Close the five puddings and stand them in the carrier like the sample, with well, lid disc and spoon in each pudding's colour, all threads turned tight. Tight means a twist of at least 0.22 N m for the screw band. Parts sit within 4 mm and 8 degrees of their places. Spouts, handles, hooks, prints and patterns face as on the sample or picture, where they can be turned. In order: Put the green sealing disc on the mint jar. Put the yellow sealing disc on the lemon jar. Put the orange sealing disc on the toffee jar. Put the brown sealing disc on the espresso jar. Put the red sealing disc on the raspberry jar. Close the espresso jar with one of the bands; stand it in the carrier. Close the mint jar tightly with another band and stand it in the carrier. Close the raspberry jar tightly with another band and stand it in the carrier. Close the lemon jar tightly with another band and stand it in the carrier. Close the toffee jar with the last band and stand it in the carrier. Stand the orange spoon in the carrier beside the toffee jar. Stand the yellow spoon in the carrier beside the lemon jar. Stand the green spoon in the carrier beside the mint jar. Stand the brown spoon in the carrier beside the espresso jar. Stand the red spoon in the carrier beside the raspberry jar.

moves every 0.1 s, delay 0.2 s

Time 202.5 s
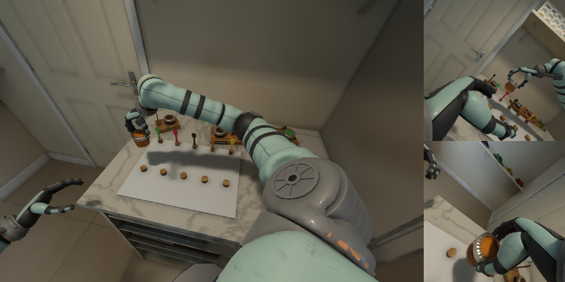C543 R440599365501600501405501532052t513507604i518571605m504571605e532577348 L408610312595504530530500405069t513501604i517420605m503420606e405605211 E452541

R501497465499447500500e478502497
R501498464499447500500 L501498499
R502498462499447500500 L508498501
R502499459500447500500 L516499503
R502500456500449500500 L527498507
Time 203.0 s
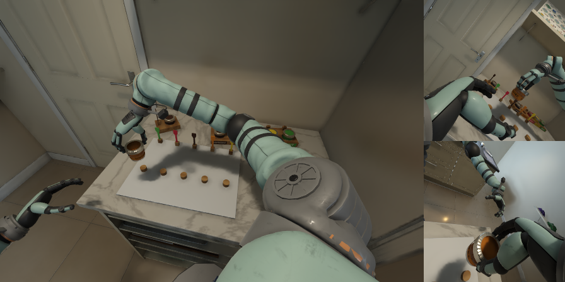C543 R441598347500600501421500438051t513507604i518571605m504571605e524577347 L408610313595504530530500405069t513501604i517420605m503420606e405605211 E452541

R502501456500453500500 L536498510e509506504
R502503465499465499500 L540499511e510506505
R502505476499478499500 L541499511e511506507
R501503488500490500500 L541499512e512507508
R501500496500497500500t503522497i498487499 L539498512e512506510
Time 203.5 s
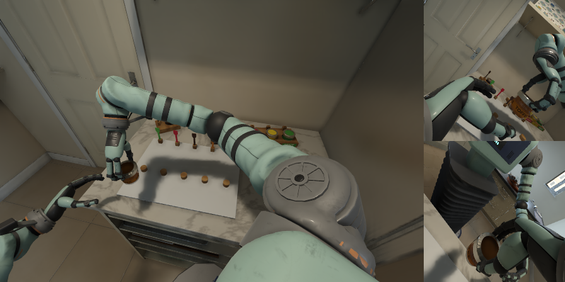C543 R442600326500600501496501400051t513507604i518571605m504571605e510574345 L424610318595503530530500405069t513501604i517420605m503420606e409609211 E452541

L530498509e509504508
L521498505500501500500e506502506
L510499501e504501504
L503498499501500500500e502500502
Rt500522497i500486499
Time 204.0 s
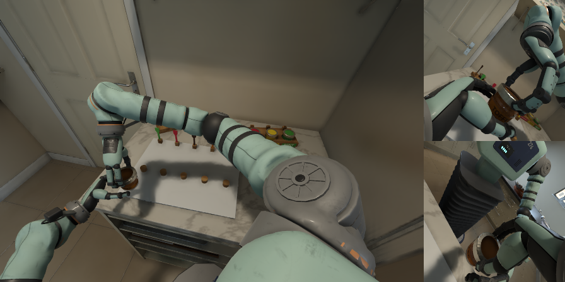C543 R442601323500600500506500400052t515507604i517572605m504570605e507574343 L441610323595503530530500404069t513501604i517420605m503420606e414611214 E452541

hold
L500499499
hold
Lt500494500i500504500m500505500
Rt499522497
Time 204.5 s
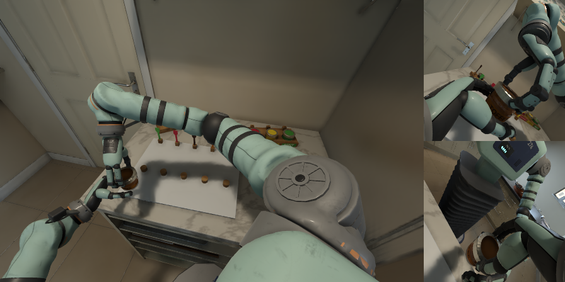C543 R442601323500600500505500400051t514507604i518572605m504570605e508575344 L442610323595503530530500404069t513501604i517420605m503420606e415611215 E452541

Lt500494500i500504500m500505500
Lt500495500i500504500m500505500
Lt500495500i500504500m500505500
Lt500495500i500504500m500505500
Lt500495500i500504500m500505500
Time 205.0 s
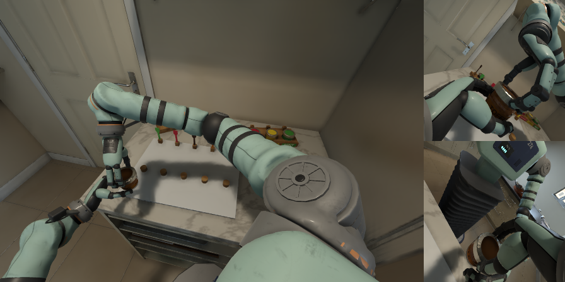C543 R442601323500600500505500400051t513507604i518572605m504571605e508575344 L442610323595503530530500404057t513495604i517425605m503426606e415611215 E452541

Lt500495500i500505500m500505500
Lt500501500m500505500
Lt500501500i500505500m500501500
Lt500495500i500502500m500502499
Lt500485499i500506500m500504499
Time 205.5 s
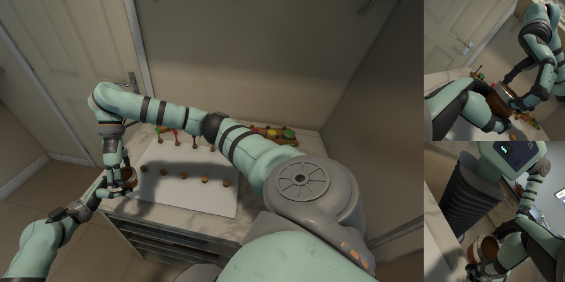C543 R442601323500600500505500400051t512507604i518572605m504571605e508575344 L442610323595503530530500404046t513491604i517431605m503433606e415611215 E452541

Lt501477496i500511498m500507498
Lt501477496i500513498
R500498499500508500500 Lt502477495i500515497m500509498
R501498499500523500500 Li500514498
R501499499500537500500e524519501 Lm500509498
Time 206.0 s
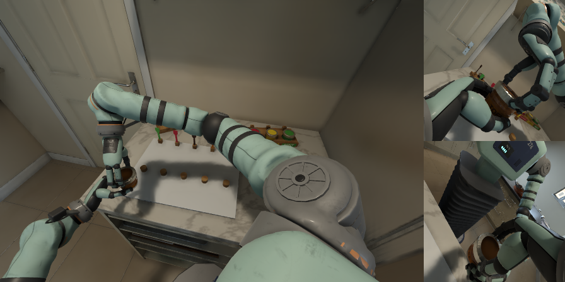C543 R442601323500600500505500400051t512507604i518572605m504571605e507574344 L442610323595503530530500404042t512488604i517432605m503433605e415611215 E452541

R502499499500546500500
R502498500500550500500t503521497m500491498
R501499500500551500500e531514501
R501499500500552500500
R501499499501553500500e521504501
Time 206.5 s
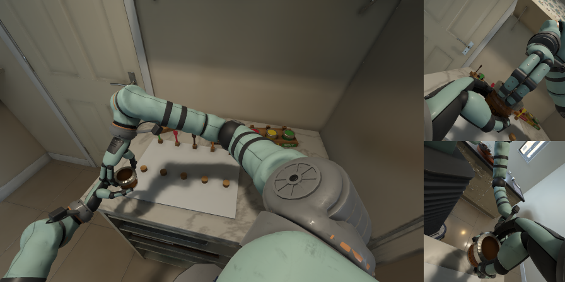C543 R442601323501600500440501420051t511507604i518572605m504571605e521582345 L442610323596503529529500404042t513487604i518432605m503433605e415612215 E452541

R501498499501552500500
R501498499500552500500e502495503
R501499498500552500500
R501499498501552500500
R501498498501552500500
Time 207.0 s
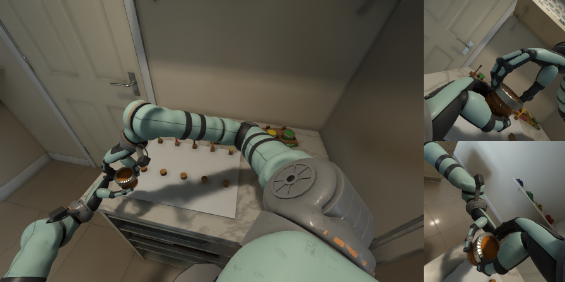C543 R442601324501600500400501505051t512508604i518572605m503571605e530583346 L442610323596503529529500404042t513487604i518432605m503433605e415612215 E452541

R501499498500552500500
R501498498501548500500
R501498498501539499500
R501498498501526499500e475460499
R502497499500512499500
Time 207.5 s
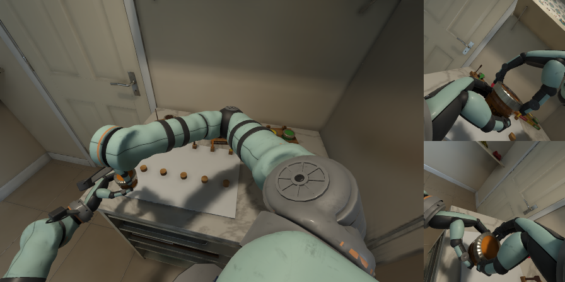C543 R443601323500600500453500588051t513508604i518572605m503571605e511565347 L442610323596503529529500404042t513488604i517433605m503434605e415611215 E452541

hold
R502498499500500500500
hold
hold
R500498499500497500500e503502501 Lt501489498i500507499m500504499
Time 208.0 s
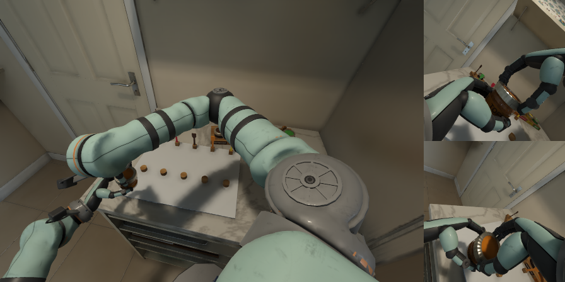C543 R443601323500600500469500595051t513508604i518572605m503571605e508559347 L442610323595503529530500404042t513488604i517433605m503434605e415611215 E452541

R500498499500495500500e504501501 Lt501500500i500501500m500501500
R501498499500496500500 Lt500501500i500499500m500499500
Lt500501500i500498500m500498500
Lt500501500i500498500m500497500
Lt500502500i500497500m500497500
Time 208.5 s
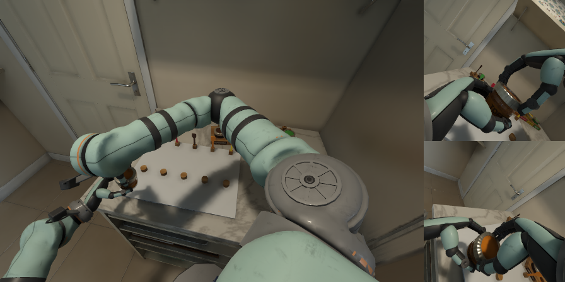C543 R443601323500600500464500593051t514507604i518572605m503571605e509559348 L442610323595503530530500405045t514490604i517432605m503433605e415611215 E452541

Lt499508500i500492500m500492500
R500498498500498500500 Lt499512500i500490500m500490500
R500499498500485499500 Lt500508500i500493500
R501498499500470500500t499521498 Lt500504500
R502498500500459501500
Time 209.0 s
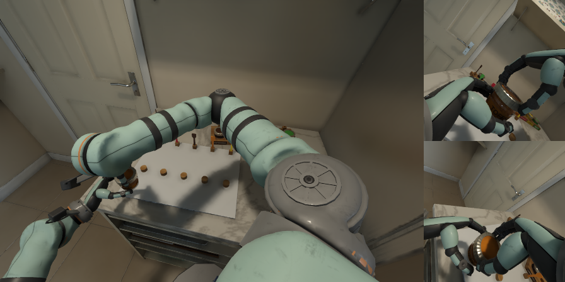C543 R443601323500600500463500593051t514507604i518572605m503571605e510560348 L442610323595503530530500404061t513497605i518423605m503425605e415612215 E452541

R501499500500453500500
R500498500500450500500
R499498499500449501500 Lm501499500
R499498499500449501500e519513498
R499498499500449501500
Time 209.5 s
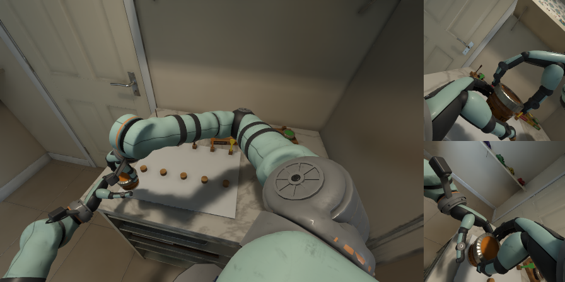C543 R442601323502600500409502541052t512507605i518571606m503570605e527575349 L442610323595503530530500404068t513502605i518420605m503421605e414612215 E452541

R499498498500449501500
R499498498500449500500e485502498
R499498498500449500500t502522497i500487499
R500498498500449500500
R500498497500448500500e464493495
